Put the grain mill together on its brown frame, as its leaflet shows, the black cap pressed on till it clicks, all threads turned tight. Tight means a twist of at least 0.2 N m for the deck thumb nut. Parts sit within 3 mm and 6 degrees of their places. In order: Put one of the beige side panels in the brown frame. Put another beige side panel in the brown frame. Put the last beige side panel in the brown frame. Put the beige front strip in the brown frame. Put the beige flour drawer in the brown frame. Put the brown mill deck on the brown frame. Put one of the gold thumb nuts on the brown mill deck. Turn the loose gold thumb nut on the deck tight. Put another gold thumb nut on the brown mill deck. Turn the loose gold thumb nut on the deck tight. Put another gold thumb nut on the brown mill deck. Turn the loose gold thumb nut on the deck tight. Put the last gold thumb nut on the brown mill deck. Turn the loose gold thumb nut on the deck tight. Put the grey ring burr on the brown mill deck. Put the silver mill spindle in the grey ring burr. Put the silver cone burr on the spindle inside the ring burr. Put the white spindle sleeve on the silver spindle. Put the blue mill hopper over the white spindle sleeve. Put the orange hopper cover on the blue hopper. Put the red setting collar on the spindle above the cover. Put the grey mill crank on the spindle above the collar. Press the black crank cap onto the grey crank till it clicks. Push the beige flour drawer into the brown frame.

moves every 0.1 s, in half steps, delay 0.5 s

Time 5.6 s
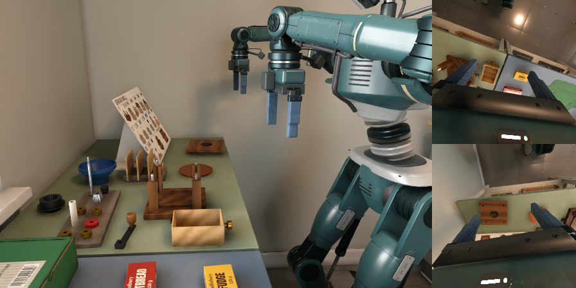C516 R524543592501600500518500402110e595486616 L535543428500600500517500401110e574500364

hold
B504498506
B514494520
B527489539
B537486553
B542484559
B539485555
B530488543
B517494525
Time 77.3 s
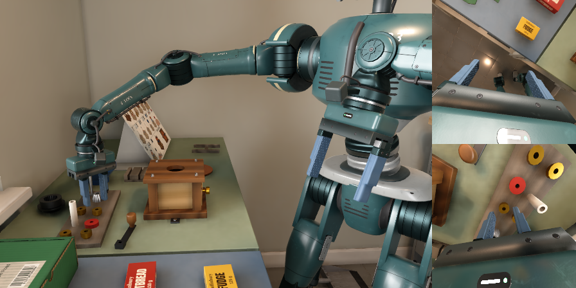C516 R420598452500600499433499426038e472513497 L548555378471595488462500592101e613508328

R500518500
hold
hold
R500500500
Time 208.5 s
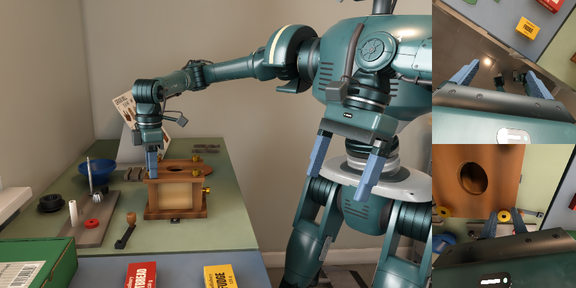C516 R457580457499600500564500423031e484521527 L548555378471595488462500593101e613508328

R500500500500502500484
R500500500500514500500
R500500500500534500500
R500502500500570500500
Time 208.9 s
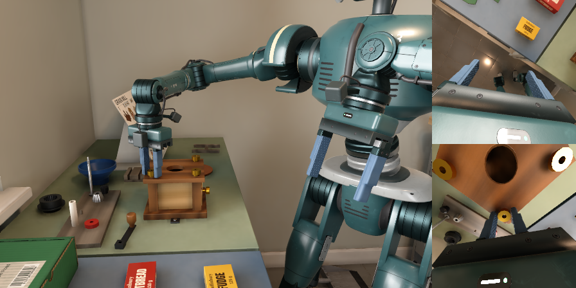C516 R457580457500600500585500447031e483521527 L548555378471595488462500593101e613508328

R500502500500600500500
R500502500500614500500
R500502500498618501500
R500502500498620501500
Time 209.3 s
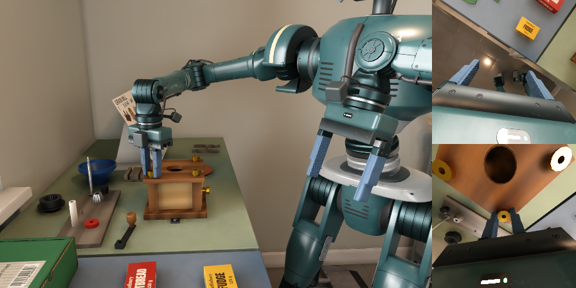C516 R457580457500600500578500438025e483522527 L548555378471595488462500592101e613508328

R500502500500620500500
R500502500500620500500
R500502500498620501500
R500502500498620501500
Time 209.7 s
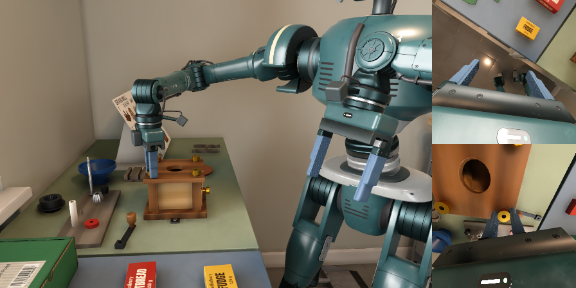C516 R457580457500600500511500401025e484522527 L548555378471595488462500593101e613508328

R499502498500620500500
R499502498500618500500
R499502498500618503500
R499502498500620503500e499496498
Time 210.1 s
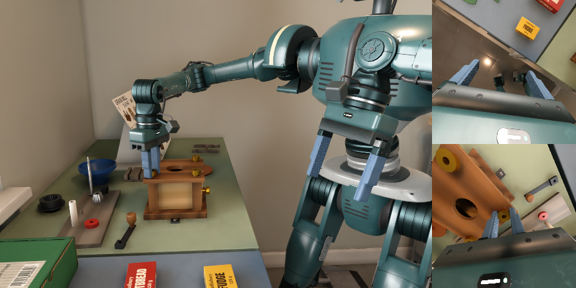C516 R457580457500600500439500421025e484523527 L548555378471595488462500593101e613508328

R499502498500620503500
R499502498498620501500
R499502498501618502500
R499502498501618502500
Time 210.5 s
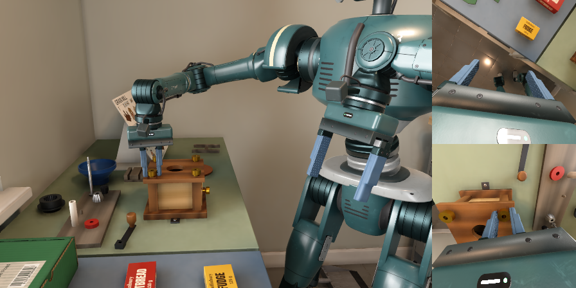C516 R457580457500600500400500495025e484524527 L548555378471595488462500593101e613508328

R499502498500620503500
R497502500500620503500
R497502500501620502500
R497502500500620500500
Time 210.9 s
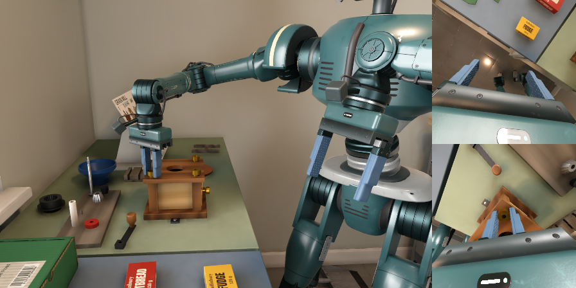C516 R457580457500600500433500574025e484524527 L548555378471595488462500593101e613508328

R497502500500614500500
R497502500500586500500
R497502500500556500500
R498502501501542502500
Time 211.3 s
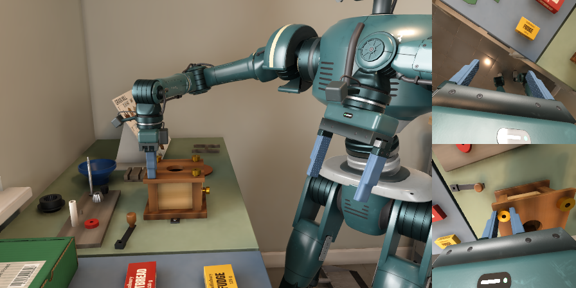C516 R457580457500600500513500599025e484525527 L548555378471595488462500592101e613508328

R500500500500494500500
hold
hold
hold
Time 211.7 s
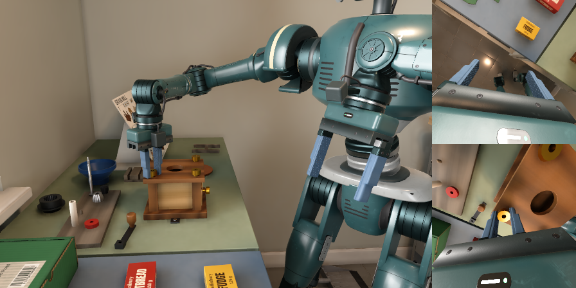C516 R457580457500600500574500567025e484526527 L548555378471595488462500592101e613508328

hold
R500498497500498500540
R500498497500498500540
R502494499499498498540
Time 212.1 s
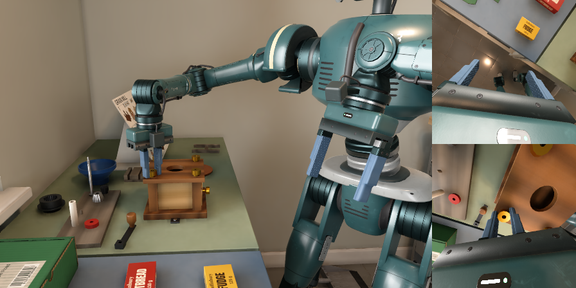C516 R457580457500600500575500566024e484526527 L548555378471595488462500592101e613508328

R498492501500500500540
R498482501500500500500
R494470499501498502500
R466448491506488505500
R432434478510478510500
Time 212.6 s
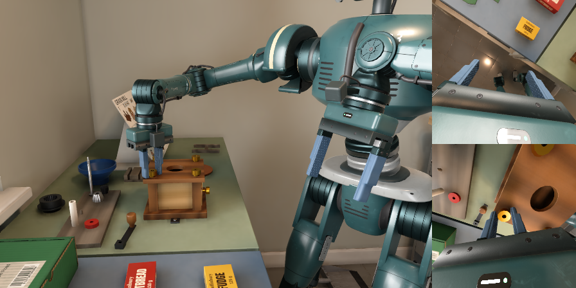C516 R457580457500600500575500566038e484526527 L548555378471595488462500592101e613508328

R400438469513468515500
R382452465515460521500
R371464466516456525500
R364474474516456528500
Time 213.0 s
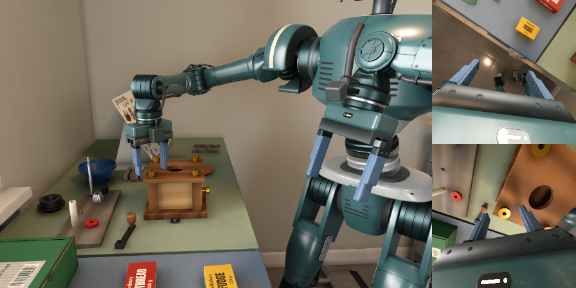C516 R456575457499600501574500568073e483525524 L548555378471595488462500593101e613508328

R364498498513454530500
R367522526511454532500
R375540550507456532500
R385552560504458529500
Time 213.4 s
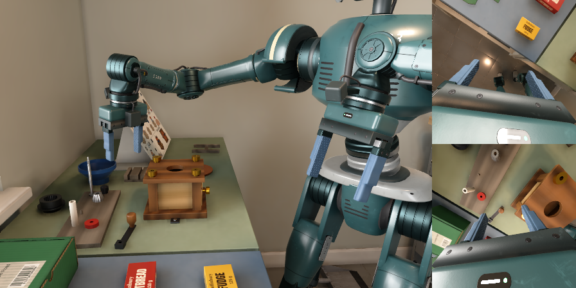C516 R430562450484598509551501586073e476526507 L548555378471595488462500592101e613508328

R397570559503462528500
R409586552501466524500
R434600539499474518500
R459604525500484513500
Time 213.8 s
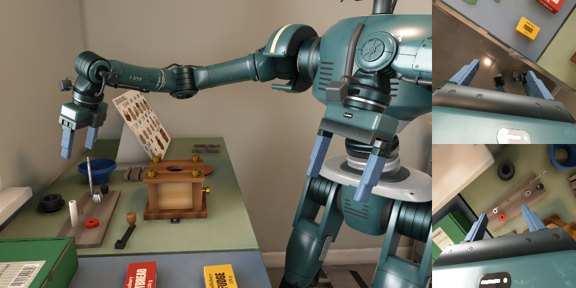C516 R403565453460592508521501598073e475524504 L548555378471595488462500593101e613508328

R482586513499492508500
R494560505
R500532503
R500512500
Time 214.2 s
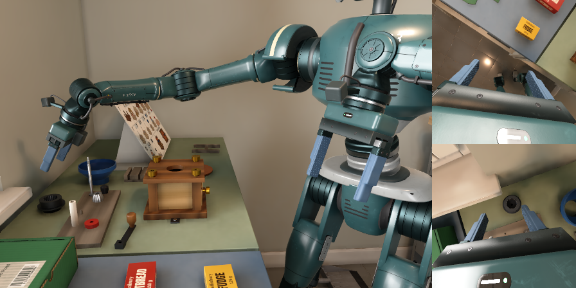C516 R386579464447585499499501600073e477529506 L548555378471595488462500593101e613508328

hold
hold
R501520504
R500540507501502502500
